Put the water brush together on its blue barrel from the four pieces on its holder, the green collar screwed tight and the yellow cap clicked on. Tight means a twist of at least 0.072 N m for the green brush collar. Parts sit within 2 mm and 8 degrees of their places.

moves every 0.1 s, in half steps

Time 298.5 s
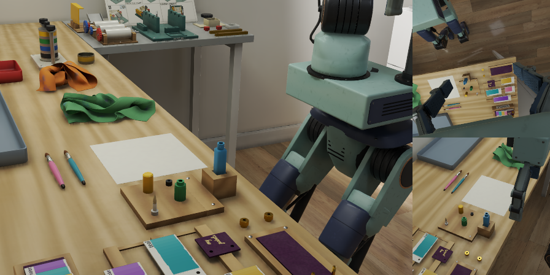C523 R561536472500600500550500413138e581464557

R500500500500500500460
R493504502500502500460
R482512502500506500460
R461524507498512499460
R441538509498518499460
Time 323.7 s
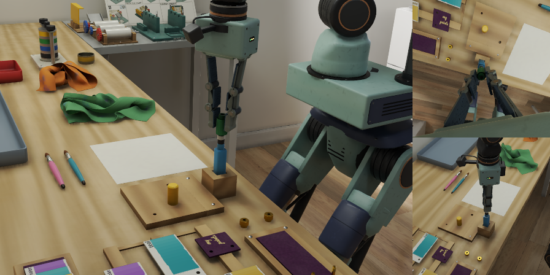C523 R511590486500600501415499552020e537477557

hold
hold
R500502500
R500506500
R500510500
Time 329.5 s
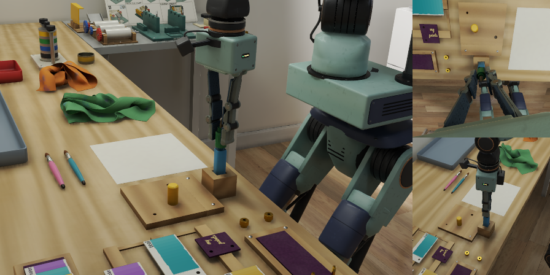C523 R511596486500600500433500574020e568474528

hold
hold
R500504500500500500510
hold
hold
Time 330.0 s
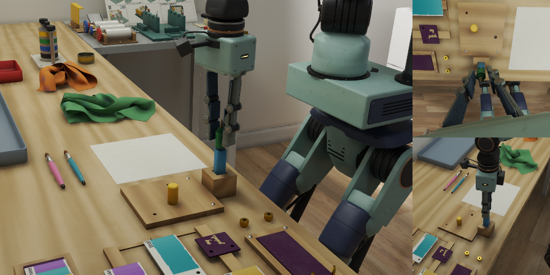C523 R511597486500600500433500575030e568474528

hold
R500500500500498500500
R500500500500478500500
R500500500500452500500
R500500500500424500500
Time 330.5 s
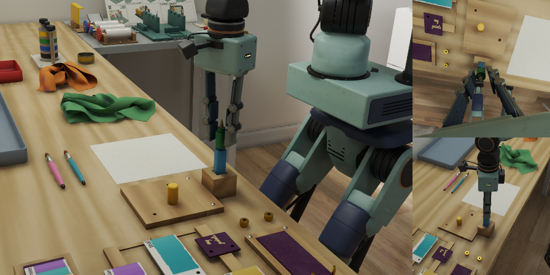C523 R511597487500600500417500556030e567474529

R500500500499402502500
R500500500499394502500
R500498500500392500500
R500500500502392501500
R500500500500392500500
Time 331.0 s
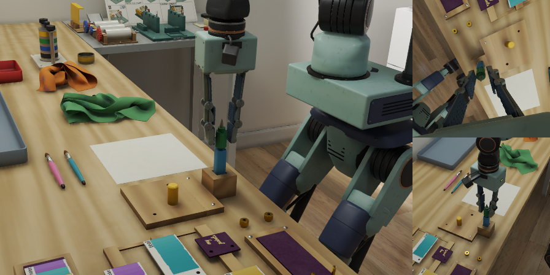C523 R511597486500600500408500460030e563473533

R500500500500390500500
R498500499500390500500
R500500500500390500500
R500500500500392500500
R500500500500392500500
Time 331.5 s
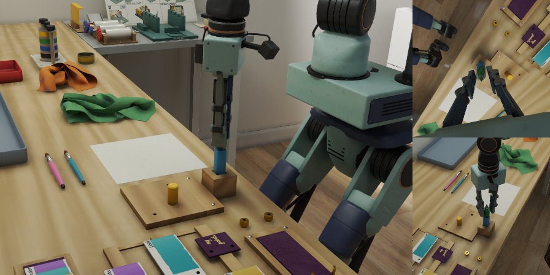C523 R511597486500600500487500401030e558473537

R500500500500392500500
R500500500500392500500
R500500500500390500500
R500500500500392500500
R500500500500392500500
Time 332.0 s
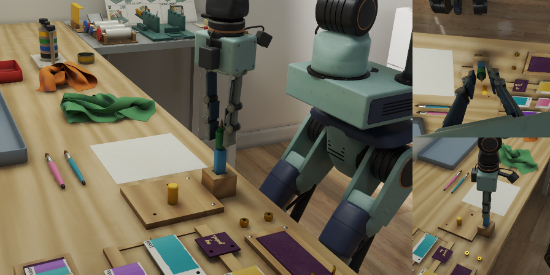C523 R510597486500600500578500438030e554473540

R499500502500392500500
R500500500500390500500
R500500500500390500500
R498500499500392500500
R498500499500392500500
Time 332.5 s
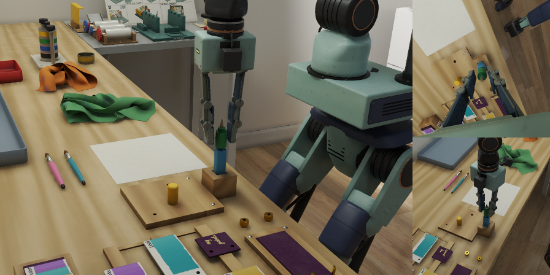C523 R510597486501600500594500535030e550473544

R500500500499392502500
R500500500499392502500
R500500500500390500500
R500500500500392500500
R500500500500392500500
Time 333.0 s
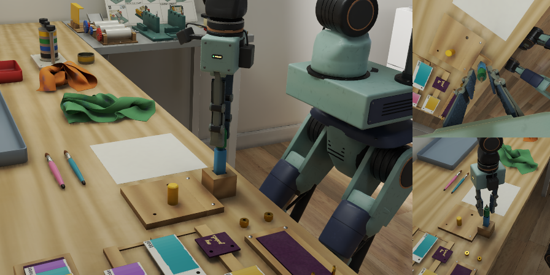C523 R510596486500600500519500598030e545474548

R500500500500392500500
R500500500500390500500
R500500500500392500500
R500500500500394500500
R498500499500414500500
